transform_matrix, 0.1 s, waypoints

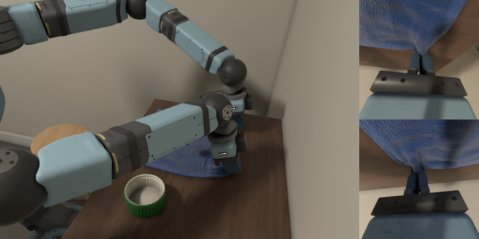R 729 214 26, 36 2 -93, -5 100 0, 5. L 724 407 23, 21 1 -98, -5 100 0, 7. Camera 708 -281 510, -19 79 -58, 97 26 3
right matrix: -0.931 -0.049 0.361 0.729 -0.046 0.999 0.018 0.214 -0.362 0.000 -0.932 0.026; gripper: 0.005
left matrix: -0.976 -0.049 0.214 0.724 -0.048 0.999 0.009 0.407 -0.214 -0.002 -0.977 0.023; gripper: 0.007

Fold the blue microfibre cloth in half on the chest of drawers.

right matrix: -0.892 -0.049 0.449 0.700 -0.043 0.999 0.022 0.212 -0.450 0.000 -0.893 0.070; gripper: 0.008
left matrix: -0.941 -0.049 0.334 0.693 -0.047 0.999 0.013 0.406 -0.334 -0.004 -0.942 0.067
